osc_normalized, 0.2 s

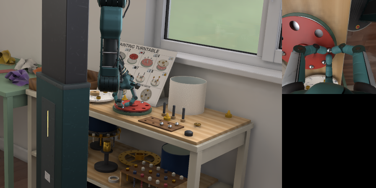R 309 235 826, 0 0 -100, -94 34 0, 15, tips 0 -15 136, 14 8 137, -14 8 137. Base. Camera -869 -1530 1449, 57 78 -25, 82 -57 6

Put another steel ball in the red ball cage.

[0.011, -0.052, 0.068, 0.000, 0.000, -0.007, 0.70, 0.000, -0.011, 0.000, 0.000, 0.000, 0.000, -0.006, 0.005, -0.001, 0.000, 0.000, 0.000]
